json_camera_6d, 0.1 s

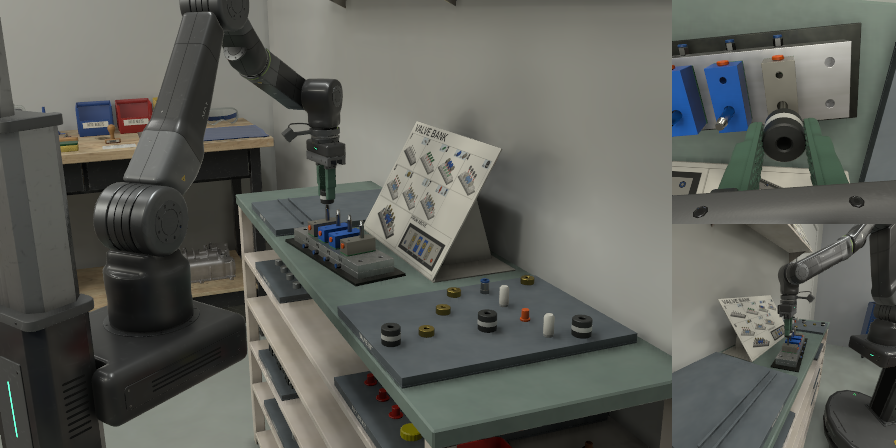R -22 -73 1748, 3 96 28, -45 -24 86, 30. Base. Camera 548, -3 -96 -28
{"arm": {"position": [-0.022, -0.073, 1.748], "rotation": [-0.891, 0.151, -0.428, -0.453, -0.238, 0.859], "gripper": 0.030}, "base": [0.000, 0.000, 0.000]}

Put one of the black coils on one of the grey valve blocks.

{"arm": {"position": [-0.023, -0.066, 1.750], "rotation": [-0.891, 0.152, -0.427, -0.453, -0.238, 0.859], "gripper": 0.000}, "base": [0.000, 0.000, 0.000]}
